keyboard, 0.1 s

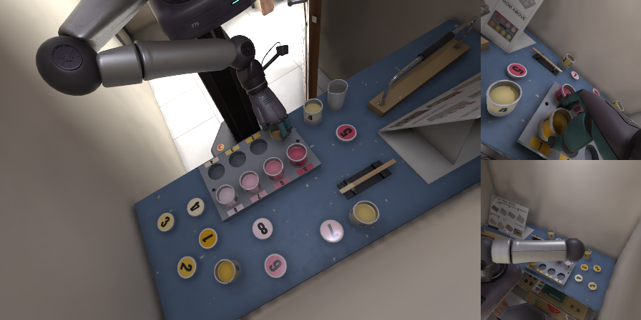R -38 610 384, 0 100 -1, 47 -1 -88, 48, tips 15 12 125, 24 75 126, 6 76 125, -10 42 56, -22 42 51. Base. Camera 697, -23 88 41, 97 25 0

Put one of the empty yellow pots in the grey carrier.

> f2 x15
